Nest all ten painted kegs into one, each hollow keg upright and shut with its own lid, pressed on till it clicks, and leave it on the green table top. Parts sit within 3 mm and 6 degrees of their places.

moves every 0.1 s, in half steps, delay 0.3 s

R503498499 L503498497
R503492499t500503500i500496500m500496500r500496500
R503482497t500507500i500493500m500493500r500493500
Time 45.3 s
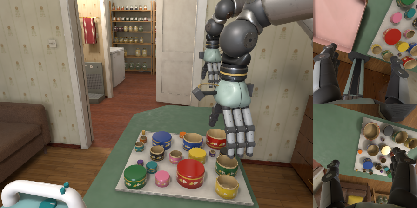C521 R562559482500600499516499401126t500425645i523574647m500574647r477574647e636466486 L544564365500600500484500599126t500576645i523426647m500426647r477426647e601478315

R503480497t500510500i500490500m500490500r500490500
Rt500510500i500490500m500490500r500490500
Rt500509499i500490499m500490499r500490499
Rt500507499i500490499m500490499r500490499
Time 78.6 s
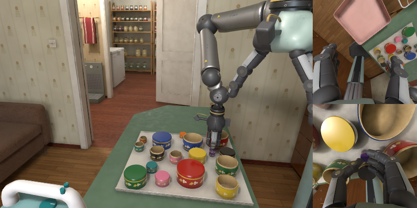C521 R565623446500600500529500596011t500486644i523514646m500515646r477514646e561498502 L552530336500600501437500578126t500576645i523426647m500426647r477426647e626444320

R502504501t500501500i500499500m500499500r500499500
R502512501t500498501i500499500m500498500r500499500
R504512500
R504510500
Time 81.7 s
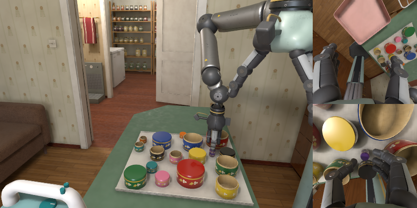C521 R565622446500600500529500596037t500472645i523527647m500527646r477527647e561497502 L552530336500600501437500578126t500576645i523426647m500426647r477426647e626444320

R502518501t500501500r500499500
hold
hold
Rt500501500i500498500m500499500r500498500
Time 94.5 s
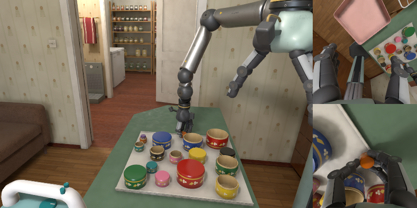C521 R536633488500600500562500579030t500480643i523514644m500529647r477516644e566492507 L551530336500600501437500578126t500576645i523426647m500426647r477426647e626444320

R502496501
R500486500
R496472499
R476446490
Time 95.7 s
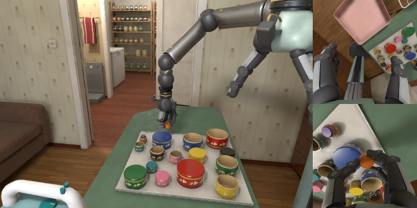C521 R510616482503600503562496578030t500480643i523513644m500528647r477515644e562493504 L552530336500600500437500578126t500576645i523426647m500426647r477426647e626444320

R423494478504500500500
R460498488
R485500494
R499510502
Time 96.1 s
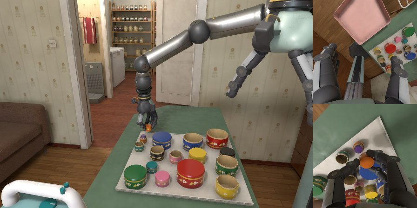C521 R490616476507600505562492578030t500480643i523513644m500528647r477515644e548504483 L551530336500600500438500578126t500576645i523426647m500426647r477426647e626444320

R503520503
R504518500
R505510498
R505504498
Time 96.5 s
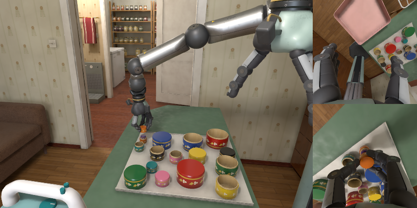C521 R483617474507600507562491578030t500480643i523513644m500528647r477515644e544508472 L552530336500600501437500578126t500576645i523426647m500426647r477426647e626444320

Rt500517494m500476492r500495499
hold
hold
hold
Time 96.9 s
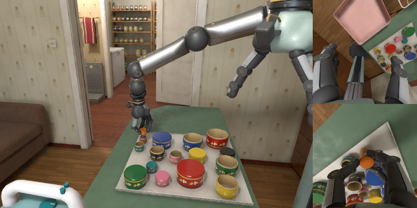C521 R483621474507600507562490578030t500480643i523513644m500528647r477515644e544511470 L551530336500600501437500578126t500576645i523426647m500426647r477426647e626444320

hold
R508494501
hold
hold
hold
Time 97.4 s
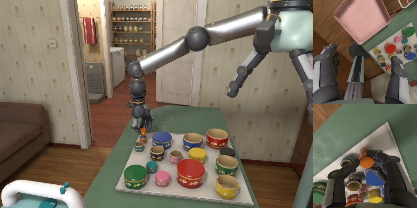C521 R483621475507600507562491578030t500479644i523512644m500528647r477514645e544511470 L552530336500600501437500578126t500576645i523426647m500426647r477426647e626444320

hold
R506502496499500502500
R508508497497500503500
R507516499497500503500
R506522500
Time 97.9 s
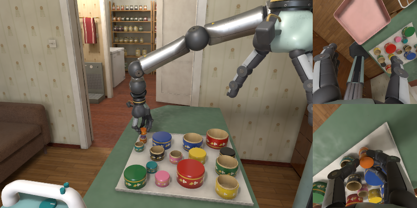C521 R483620475507600507562491578030t500479644i523512644m500528647r477514645e544510471 L552530336500600501438500578126t500576645i523426647m500426647r477426647e626444320

R504522500
R504516500
R505512498
R507510499
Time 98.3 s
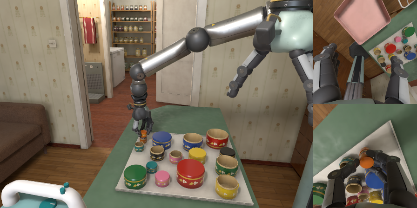C521 R484624474505600505562493578030t500479644i523512644m500528647r477514645e545513471 L552530336500600500437500578126t500576645i523426647m500426647r477426647e626444320

R506508500
R506512500
R506512500
hold
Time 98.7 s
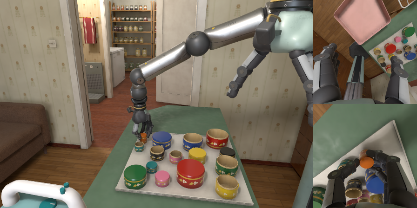C521 R484628474505600505562493578030t500479644i523512644m500527647r477514645e544516467 L552530336500600501437500578126t500576645i523426647m500426647r477426647e626444320

hold
hold
R507502499
R507494499
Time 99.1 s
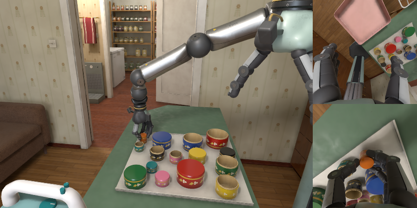C521 R484628474505600505562493578030t500480644i523512644m500527647r477514645e544517464 L552530336500600501437500578126t500576645i523426647m500426647r477426647e626444320

R505472498
R505448493500504500500
R501432470499516502500
R498432445499528502500
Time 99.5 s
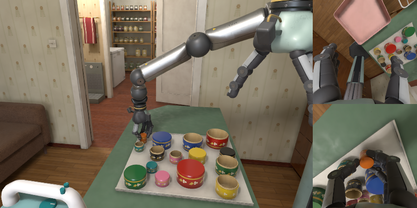C521 R484628474505600505562493578030t500479644i523512644m500527647r477514645e544516466 L552530336500600501437500578126t500576645i523426647m500426647r477426647e625444320

R492446428500536500500
R489466426501538498500
R493486448501526498500
R497498475500512500500
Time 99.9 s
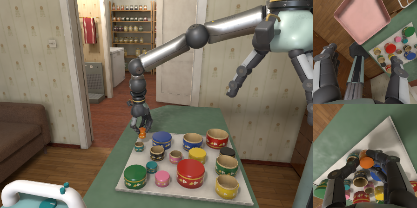C521 R482616468505600504570494571030t500479644i523512644m500527647r477514645e544508474 L552530337500600500438500578126t500576645i523426647m500426647r477426647e626444320

R503510497500504500500
R506518500
R506518500
R505510498
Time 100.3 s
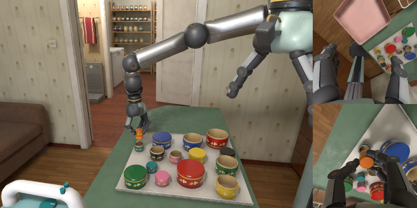C521 R480612457506600504583493556030t500479644i523512644m500527647r477514645e542508467 L551531336500600501437500578126t500576645i523426647m500426647r477426647e626444320

hold
hold
hold
hold
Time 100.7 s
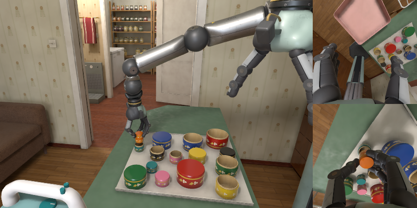C521 R480616457506600503583493555030t500479644i523512644m500527647r477514645e541510463 L552530337500600500438500578126t500576645i523426647m500426647r477426647e626444320

R506502500
R506510502
R504518500
R505522498
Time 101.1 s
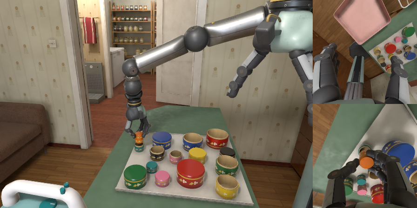C521 R480616457506600504583493555030t500479644i523512644m500527647r477514645e541510463 L551530336500600501437500578126t500576645i523426647m500426647r477426647e626444320

R507530499499500502500
R508532501
R508524501
R507510499
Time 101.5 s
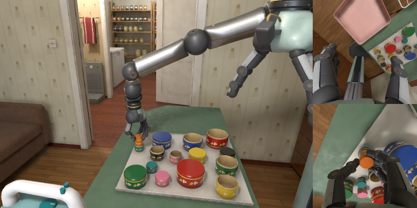C521 R479620457506600503583493555030t500479644i523512644m500527647r477514645e541514458 L552530336500600500437500578126t500576645i523426647m500426647r477426647e626444320

R507502499
hold
hold
hold
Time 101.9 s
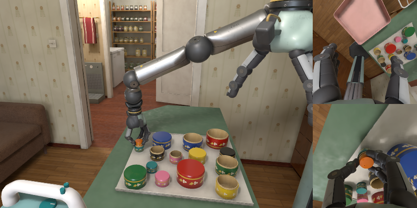C521 R479627457506600503583493555030t500479644i523512644m500527647r477514645e542519449 L551530336500600501438500578126t500576645i523426647m500426647r477426647e626444320

Rt500513496m500482495r500497499
Rt500504499i500499500m500494499r500499500
Rt500499500i500501500m500501500r500501500e499500502
hold
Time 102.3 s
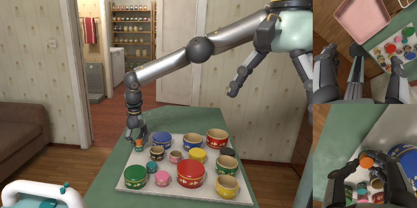C521 R479627457506600503583494555030t500479644i523512644m500527647r477514645e542520449 L552530336500600500437500578126t500576645i523426647m500426647r477426647e626444320

Rt500499500i500502500r500501500
Rm500501500r500501500
Rt500497500i500504500m500502500r500504500
Rt500492500i500512501m500506500r500512501
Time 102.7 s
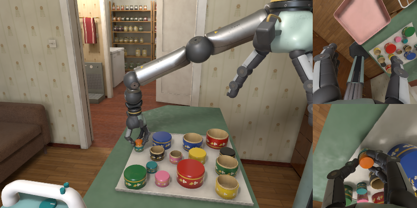C521 R479627457506600503583493555034t500477644i523513644m500529647r477515645e542519449 L552530336500600501437500578126t500576645i523426647m500426647r477426647e626444320

Rt500490500i500518501m500507499r500518501
R508494501t500493501i500515502m500504500r500513502
Ri500508501m500501500r500506501
R509494499m500498500
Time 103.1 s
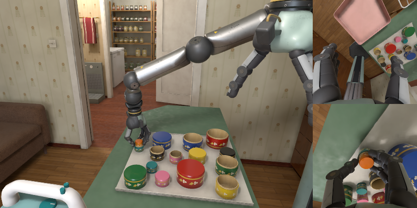C521 R479627457506600503583493555042t500473644i523520645m500533647r477522645e542520449 L551530336500600501437500578126t500576645i523426647m500426647r477426647e626444320

Rm500497500
Rm500497500
Rm500497500
hold
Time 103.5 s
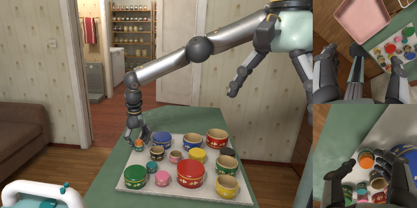C521 R479627458506600503583494555049t500468645i523531646m500535647r477531647e542519450 L551530336500600501437500578126t500576645i523426647m500426647r477426647e626444320

Rm500498500
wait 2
R509480499t500496500i500504501m500503500r500503500e496482526
R510466497500502500500t500493500i500507501m500507500r500507500e494464553
R516456487500506500500t500492500i500507500m500507500r500507500
R523458468497514501500
R535470434499528504500
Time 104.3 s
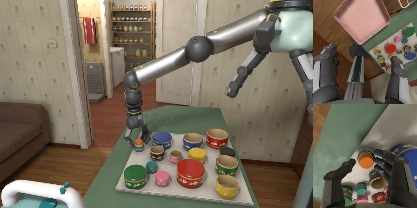C521 R479627458506600503583493555046t500468645i523531646m500531647r477531647e542518452 L551530336500600501437500578126t500576645i523426647m500426647r477426647e626444320

R548486403499542504500
R553496383498550506500i500501500m500501500r500501500
R553498383498552506500
R546498400499546504500
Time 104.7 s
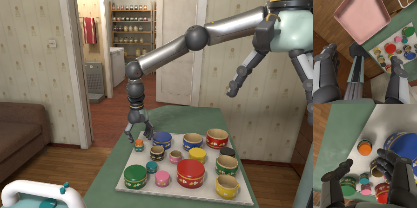C521 R482619453505600502588495548059t500461645i523538647m500538647r477538647e542510468 L551530337500600500438500578126t500576645i523426647m500426647r477426647e626444320

R537498424500536504500
R522502457499520502500
R511508483
R505510498500502500500
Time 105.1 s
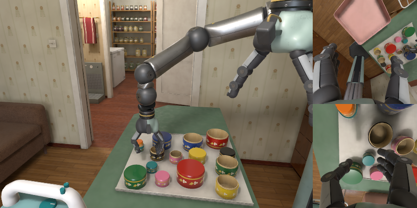C521 R493618427501600500599499510061t500460645i523538647m500538647r477538647e544512469 L552530336500600501437500578126t500576645i523426647m500426647r477426647e626444320

R504508501
hold
hold
R503498499
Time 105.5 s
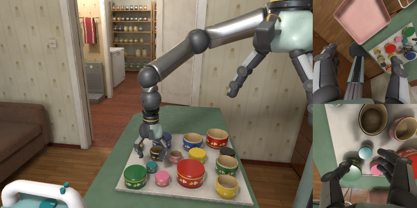C521 R496620421500600500600500501061t500460645i523538647m500538647r477538647e544513467 L551530336500600501438500578126t500576645i523426647m500426647r477426647e626444320

hold
hold
hold
hold
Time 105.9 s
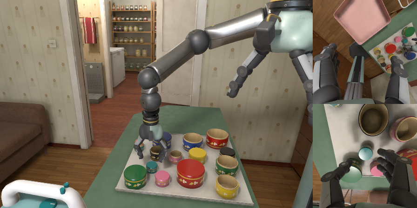C521 R496621421500600500600500501061t500460645i523538647m500538647r477538647e544514467 L552530336500600501437500578126t500576645i523426647m500426647r477426647e626444320

hold
R502498501
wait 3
R504506500
R504516500
R504536500
R503548499t500502500i500498500m500498500r500498500
R504542501t500505500i500495500m500495500r500495500
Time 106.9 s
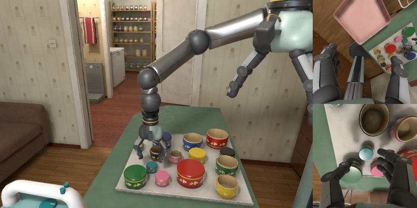C521 R496621421500600500600500501061t500460645i523538647m500538647r477538647e544514466 L552530336500600501437500578126t500576645i523426647m500426647r477426647e626444320

R502522501
R504508501i500498500m500498500r500498500
R504500500t500509498i500495499m500495499r500495499
R504498500t500502500i500499500m500499500r500499500
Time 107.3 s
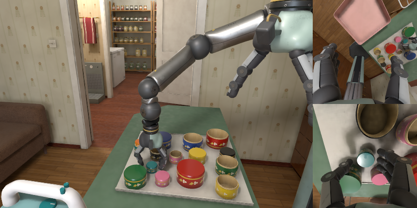C521 R496630421500600500600500501060t500460645i523538647m500538647r477538647e544519462 L552530336500600501437500578126t500576645i523426647m500426647r477426647e626444320

Rt500507499i500496500m500496500r500496500
Rt500500501i500500501m500499500r500499500
Rt500504500i500496500m500496500r500496500
Rt500506500i500493500m500493500r500493500
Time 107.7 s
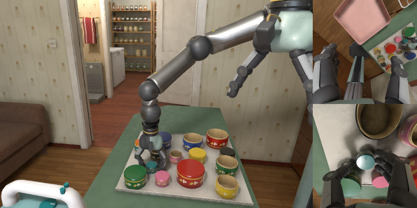C521 R496632421500600500600500501047t500467644i523532646m500532646r477532646e544519462 L552530336500600500438500578126t500576645i523426647m500426647r477426647e626444320

Rt500510500i500490500m500490500r500490500
Rt500499500i500489500m500501500r500489500
Rt500506499i500499500m500496499r500499500
Rt500515495i500497498m500490497r500498498
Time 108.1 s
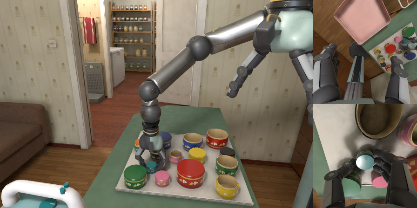C521 R496632421500600500600500501043t500470645i523529647m500531647r477529646e544519462 L551530336500600501437500578126t500576645i523426647m500426647r477426647e626444320

Rt500525491i500494497m500485496r500494497
Rt500524491i500492497m500484496
Rt500523491i500489497m500480495r500491498
Rm500479495
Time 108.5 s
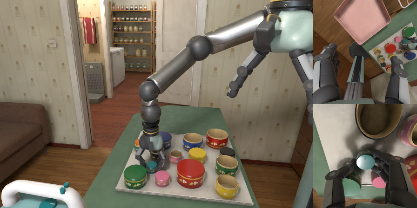C521 R496632421500600500600500501041t500473645i523523646m500531647r477522646e544519462 L552530336500600501437500578126t500576645i523426647m500426647r477426647e626444320

Rt500522492
Ri500490497
hold
R502496501
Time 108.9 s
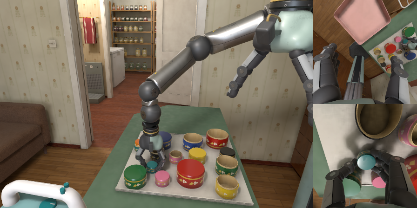C521 R496632421500600500600500501040t500474644i523522646m500532647r477521646e544519462 L552530336500600501438500578126t500576645i523426647m500426647r477426647e626444320

R502486501
R501472507500504500500
R492446525500514500500
R481424548498526499500
R469426578499540497500
R463444597499550497500
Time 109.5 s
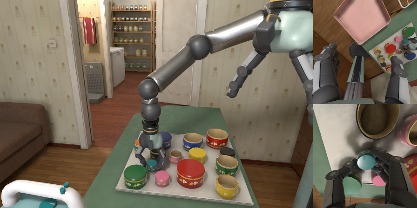C521 R496629422500600500600500500040t500474644i523522646m500532647r477521646e544518463 L551530336500600501437500578126t500576645i523426647m500426647r477426647e626444320

R459468607499554497500
R460486605499554497500
R465496587499546497500
R472498569499536497500
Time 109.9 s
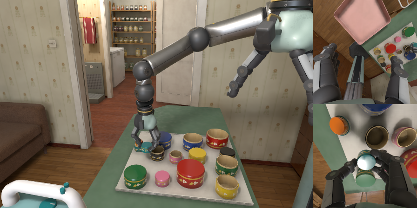C521 R489615437501600499596499472040t500474644i523522646m500532647r477521646e545511473 L552530336500600501437500578126t500576645i523426647m500426647r477426647e626444320

R487496538500522500500
R498496516
R504502506
R504508500
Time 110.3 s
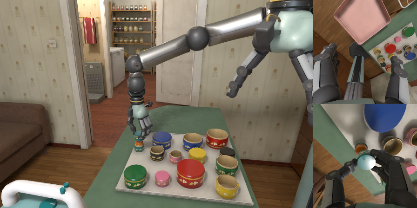C521 R480614457503600497581496441040t500474644i523522646m500532647r477521646e544511472 L551530336500600500437500578126t500576645i523426647m500426647r477426647e626444320

R505510498
R505506498
R504502500
hold
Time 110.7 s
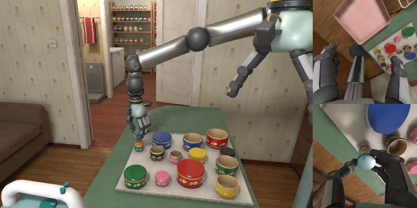C521 R480615459503600497578496438040t500474644i523522646m500532647r477521646e544512471 L552530336500600501437500578126t500576645i523426647m500426647r477426647e626444320

hold
hold
hold
R506496500
